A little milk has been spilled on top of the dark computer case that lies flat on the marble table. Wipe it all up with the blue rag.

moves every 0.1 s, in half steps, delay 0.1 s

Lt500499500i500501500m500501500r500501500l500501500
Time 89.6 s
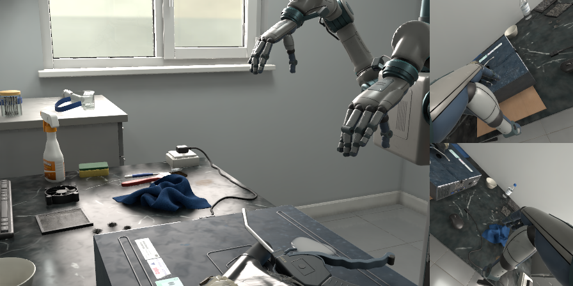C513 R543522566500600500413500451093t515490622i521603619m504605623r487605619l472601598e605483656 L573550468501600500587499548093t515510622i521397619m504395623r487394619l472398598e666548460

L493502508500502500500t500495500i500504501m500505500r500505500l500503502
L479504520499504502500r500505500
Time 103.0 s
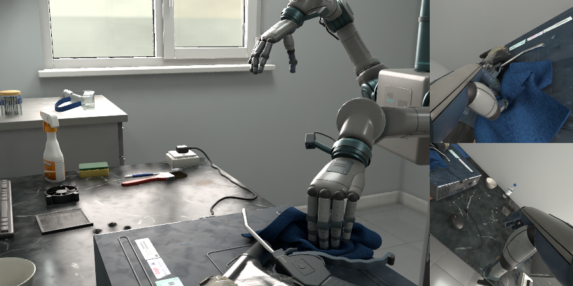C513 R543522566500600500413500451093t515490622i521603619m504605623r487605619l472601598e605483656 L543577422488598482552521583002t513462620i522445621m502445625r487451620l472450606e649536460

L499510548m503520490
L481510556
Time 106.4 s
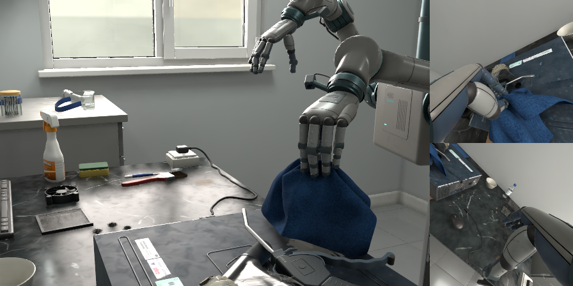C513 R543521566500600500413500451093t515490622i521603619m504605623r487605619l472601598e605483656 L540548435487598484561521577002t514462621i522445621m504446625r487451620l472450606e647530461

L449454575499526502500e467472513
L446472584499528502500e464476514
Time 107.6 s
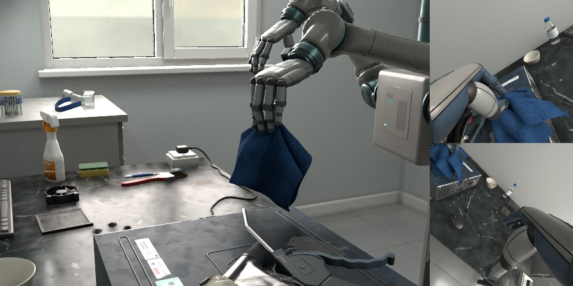C513 R543522566500600500413500451093t515490622i521603619m504605623r487605619l472601598e605483656 L523538461481597486579523557002t515462621i522445621m504446625r487451620l472450606e635520466

hold
hold
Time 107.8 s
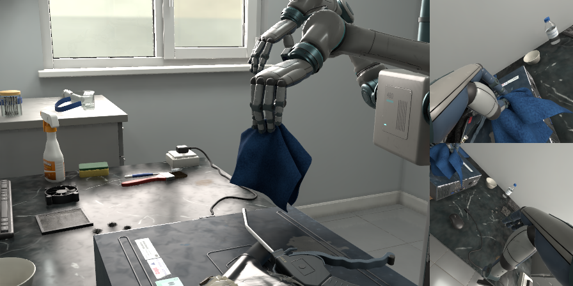C513 R543522566500600500413500451093t515490622i521603619m504605623r487605619l472601598e605483656 L523538461481597486579523557002t515462621i522445621m504446625r487451620l472450606e635520466

L490500517499506502500
L480500537499512502500
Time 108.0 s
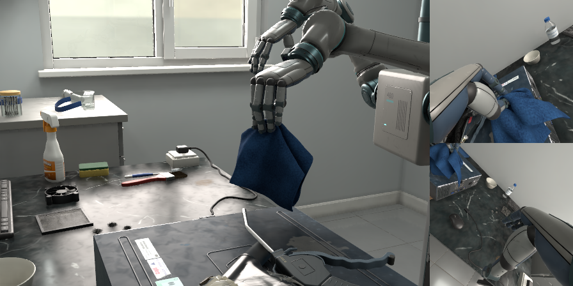C513 R543522566500600500413500451093t515490622i521603619m504605623r487605619l472601598e605483656 L522538461481597486579523557002t515462621i522445621m504446625r487451620l472450606e635520466

L470500563499520502500
L458502582499524502500
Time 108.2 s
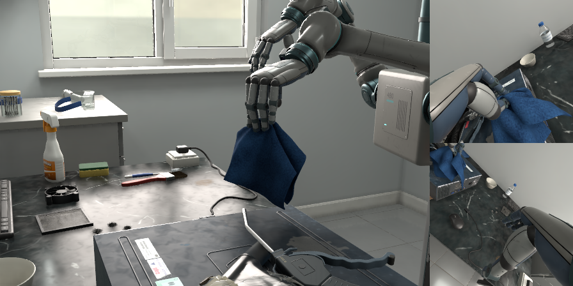C513 R543522566500600500413500451093t515490622i521603619m504605623r487605619l472601598e605483656 L520538466480597487582524552002t515462621i522445621m504446625r487452620l472450606e634519467

L451504594501526503500
L452506597501526503500e457492521
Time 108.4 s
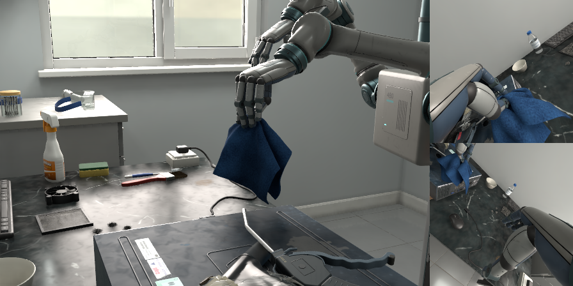C513 R543522566500600500413500451093t515490622i521603619m504605623r487605619l472601598e605483656 L515539476478597488586525544002t515462621i522445621m504446625r487452620l472450606e630518468

L451510599498526503500i497529485e453494525
L450514596498524503500e452492530
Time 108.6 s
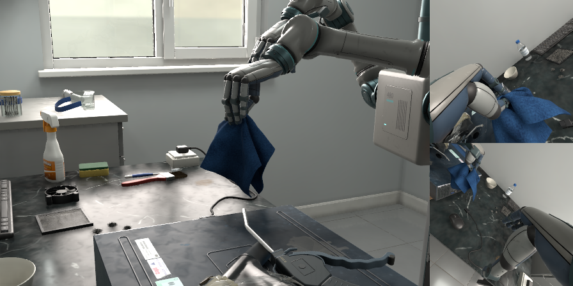C513 R543521566500600500413500451093t515490622i521603619m504605623r487605619l472601598e605483656 L509539486476597491590526535002t516462621i522444621m504446625r487452620l472450606e626516471

L448516600501526503500t506460474e451496532
L450516596501526505500e454500531
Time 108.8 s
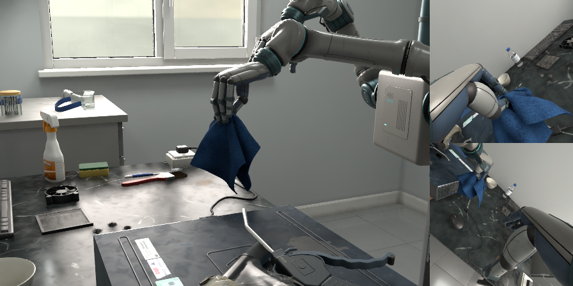C513 R543522566500600500413500451093t515490622i521603619m504605623r487605619l472601598e605483656 L503541497475596492593527526002t516462621i522444621m504447625r487452620l472450606e620515474

L452522597501526505500e452504534
L453522595501524505500e450506538
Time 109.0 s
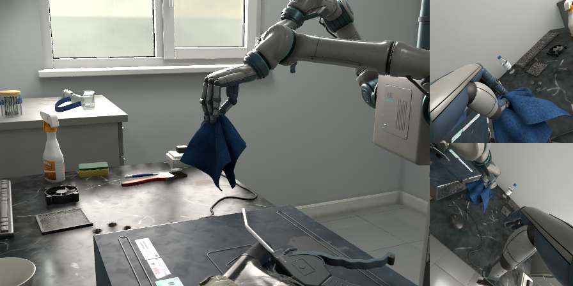C513 R543522566500600500413500451093t515490622i521603619m504605623r487605619l472601598e605483656 L498543508473596495594528517002t517462621i522444621m504447625r487452620l472450606e615515478

L450524596500524504500e449508544
L450528596500522504500e448512548
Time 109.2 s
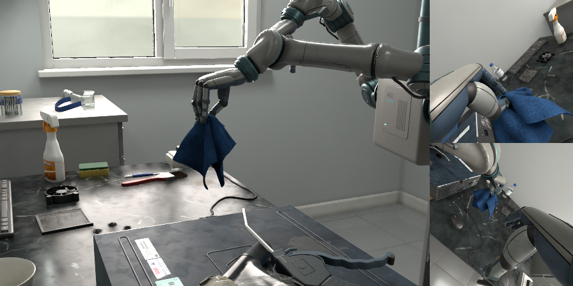C513 R543522566500600500413500451093t515490622i521603619m504605623r487605619l472601598e605483656 L494545516471596497595529511002t517462621i522444621m504447625r487452620l472450606e610516482

L450528596501520505500e448516553
L450526593501520505500e448518557
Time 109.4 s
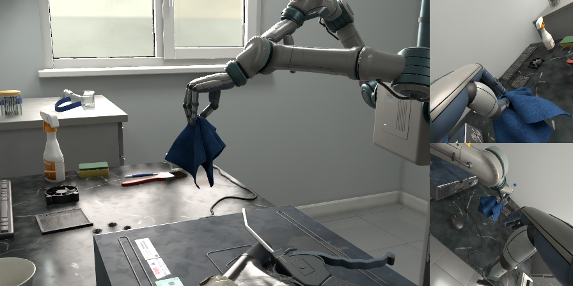C513 R543522566500600500413500451093t515490622i521603619m504605623r487605619l472601598e605483656 L487549529470595500595530501002t517462621i522444621m504447625r487452620l472450606e604517488

L450526593501520503500e451522564
L451528594501522503500e449528570
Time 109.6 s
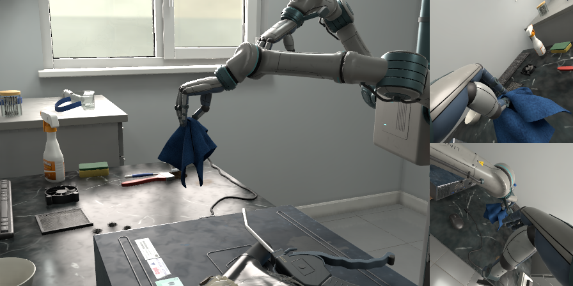C513 R543521566500600500413500451093t515490622i521603619m504605623r487605619l472601598e605483656 L481551539469595502595531494002t518462621i522443622m504447625r487452620l472450606e598519494

L453538591501524505500e456538567
L455548580500524507500e462546564
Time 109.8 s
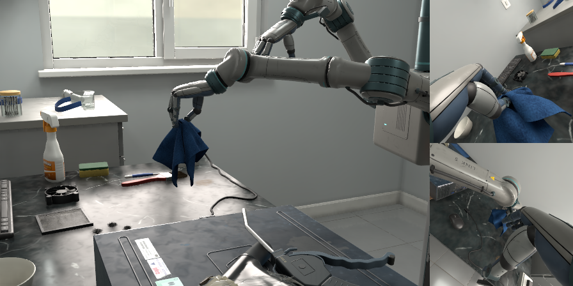C513 R543522566500600500413500451093t515490622i521603619m504605623r487605619l472601598e605483656 L476555550469595505594532486001t518462621i522443622m504447625r487452620l472450606e592522502

L462566568500516504500t504460474e469550561
L471580553501506503500
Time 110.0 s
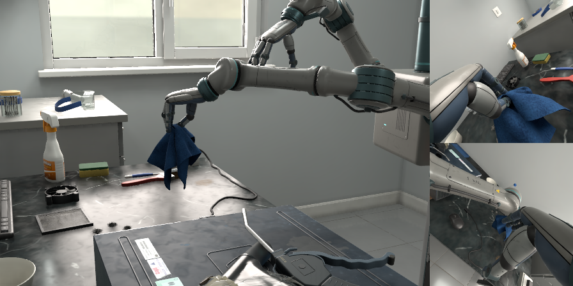C513 R543522566500600500413500451093t515490622i521603619m504605623r487605619l472601598e605483656 L471560559467594508592533478001t519462621i522443622m504447625r487452620l472450606e588527509

L480592534
L489596519
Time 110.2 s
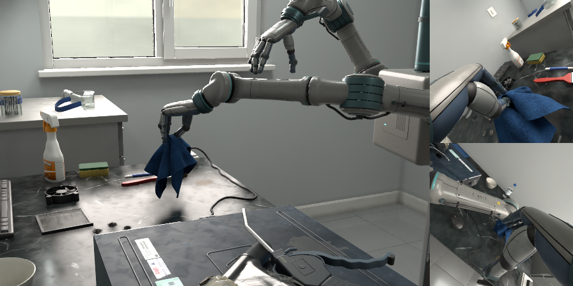C513 R543522566500600500413500451093t515490622i521603619m504605623r487605619l472601598e605483656 L468570564467594509591534476001t519462621i522443622m504447625r487452620l472450606e585532516

L494598510500502500500
L495598509e493554519
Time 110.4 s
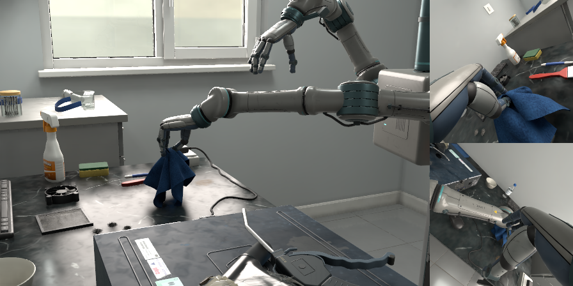C513 R543522566500600500413500451093t515490622i521603619m504605623r487605619l472601598e605483656 L467580566467594509591534476001t519462621i522443622m504447625r487452620l472450606e584536518

L497586505
L498572503
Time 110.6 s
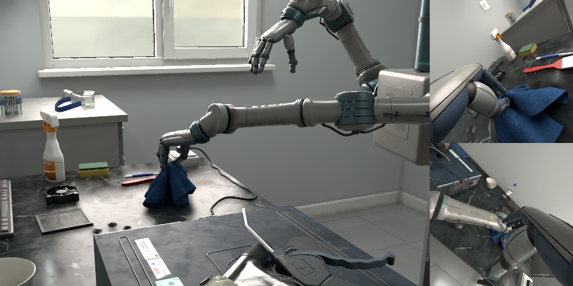C513 R543522566500600500413500451093t515490622i521603619m504605623r487605619l472601598e605483656 L467591567468594509591533475001t519462621i522443622m504447625r487452620l472450606e583542521

L498558499
L500546500
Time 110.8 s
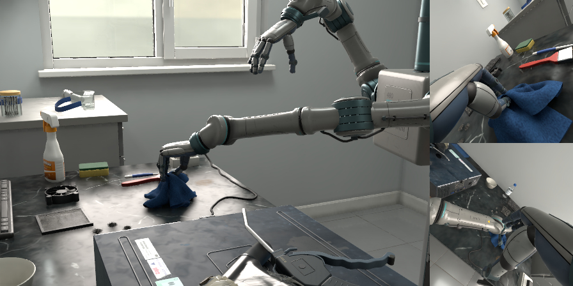C513 R543522566500600500413500451093t515490622i521603619m504605623r487605619l472601598e605483656 L467598567468594509591534475001t519462621i522443622m504447625r487452620l472450606e583546522

L500526500
hold
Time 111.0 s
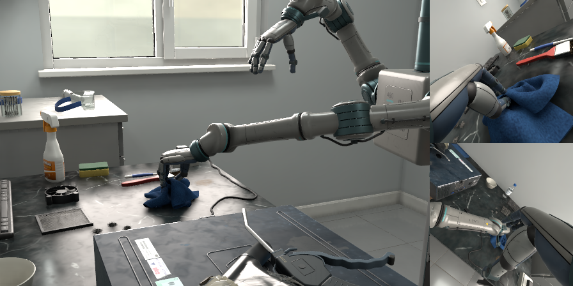C513 R543522566500600500413500451093t515490622i521603619m504605623r487605619l472601598e605483656 L467602567467594509591534475001t519462621i522443622m504447625r487452620l472450606e583548524

hold
hold
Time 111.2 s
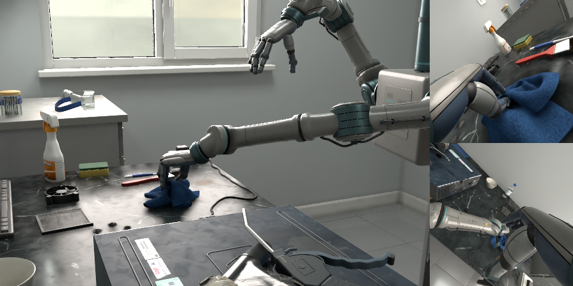C513 R543522566500600500413500451093t515490622i521603619m504605623r487605619l472601598e605483656 L467603567467594509591534475001t519462621i522443622m504447625r487452620l472450606e583549524

Lt502464479i497526488m501514492r500497501l499497501
Lt499486494i499504499m500494499r499484503l496482502
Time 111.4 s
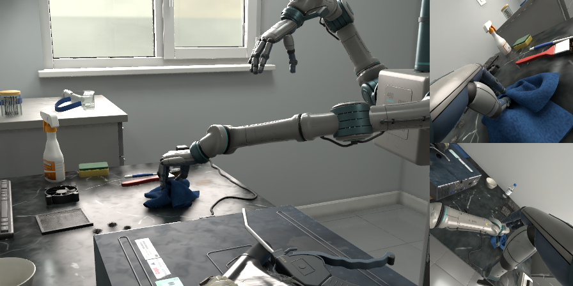C513 R543522566500600500413500451093t515490622i521603619m504605623r487605619l472601598e605483656 L467603567467594509591534475001t519462621i522443622m504447625r487452620l472450606e583549524

Lt496522502i499475502m499465501r499462502l497467500
Lt496537502i499464500m500463500r500461500l501462495
